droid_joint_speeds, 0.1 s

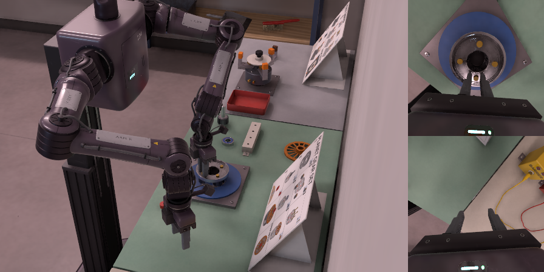R joints 105 74 -121 103 -73 0 -107, 423 -400 194, 0 0 -100, 71 -71 0, 56. L joints 79 16 -117 103 -63 -17 41, 343 33 72, 0 0 -100, 72 -69 0, 18. Torso joints 908. Base. Camera 829 -1369 1289, -26 77 -58, 95 31 -2

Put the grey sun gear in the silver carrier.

[0.00, 0.00, 0.00, 0.00, 0.00, 0.00, 0.00, 0.49, -0.01, -0.01, 0.00, -0.03, 0.01, 0.01, -0.02, 0.84, 0.000, 0.000, 0.000, 0.00]
